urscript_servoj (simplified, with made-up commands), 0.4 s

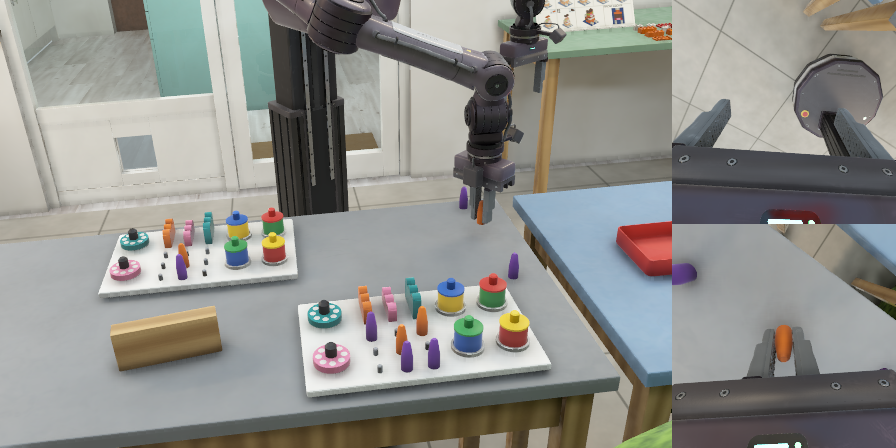R joints 72 0 -106 59 -67 -8 51, 488 25 43, 0 0 -100, 99 15 0, 17. L joints -6 104 -21 135 -60 -8 130, 282 350 172, 0 -1 -100, 0 -100 1, 110. Torso joints 815. Base. Camera 1337 -871 686, -74 48 -47, 57 82 -5
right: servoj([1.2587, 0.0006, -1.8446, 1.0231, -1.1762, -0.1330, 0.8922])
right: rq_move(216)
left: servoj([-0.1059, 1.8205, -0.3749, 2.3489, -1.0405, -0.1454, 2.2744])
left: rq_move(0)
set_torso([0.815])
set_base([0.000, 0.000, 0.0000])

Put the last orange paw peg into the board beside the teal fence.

right: servoj([1.3600, 0.2952, -1.8020, 1.4791, -1.2623, -0.1755, 1.0325])
right: rq_move(254)
set_base([0.000, 0.000, 0.0002])
